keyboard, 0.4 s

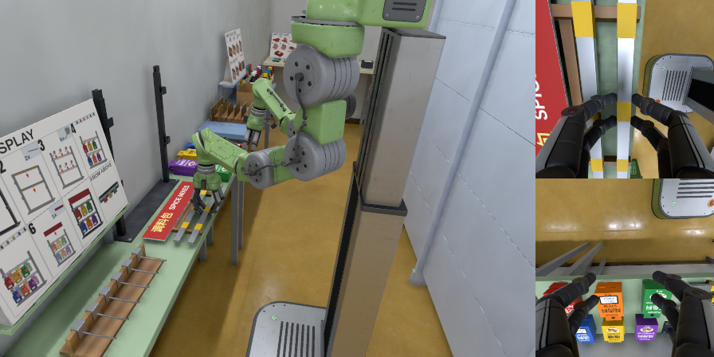R -43 578 1382, -17 99 2, -13 0 -99, 79, tips 18 -48 147, 18 47 147, -18 47 147, -18 -47 147. L -174 675 1033, 0 100 0, 99 0 -12, 18, tips 18 16 146, 18 -18 147, -18 -18 147, -18 16 147. Base. Camera 698, 3 47 88, 100 -6 0

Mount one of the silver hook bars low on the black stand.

L> a1 r17 x17 thumb 0 -19 -10 index 0 27 -17 middle 0 27 -16 ring 0 -26 -16
